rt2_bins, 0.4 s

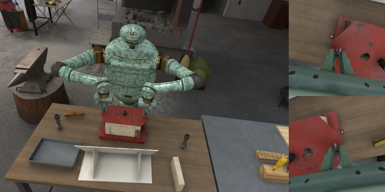R 402 -134 190, 0 0 -100, 0 -100 0, 17. L 405 142 189, 1 1 -100, 1 -100 -1, 17. Base. Camera 1342 90 1108, -78 2 -63, -6 99 10

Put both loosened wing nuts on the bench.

0 138 99 129 129 128 130 226 144 154 132 128 128 132 225 128 128 128
